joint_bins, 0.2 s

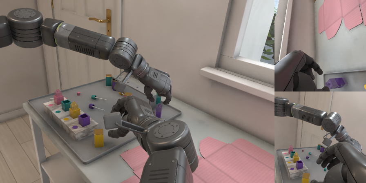R joints 57 78 -54 115 147 -38 -40, 431 -185 158, -9 71 -70, 66 57 50, 36, tips 15 21 124, 21 72 125, 4 72 125, -12 73 122, -28 75 109. L joints 105 -3 -105 56 71 -43 4, 685 -104 100, 43 25 -87, -50 86 0, 17, tips 15 -25 124, 15 -70 125, 6 -44 74, -10 -40 66, -21 -40 59. Torso joints 184. Base. Camera 149 -551 472, 62 65 -44, 74 -68 5

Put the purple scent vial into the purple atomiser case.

128 128 128 128 128 128 129 97 128 128 128 128 128 128 128 128 128 128 128 128 128 128 128 123 128 132 124 124 129 124 45 128 128 128 128 128 128 128 128 128 128 128 128 128 128 128 127 128 128 128
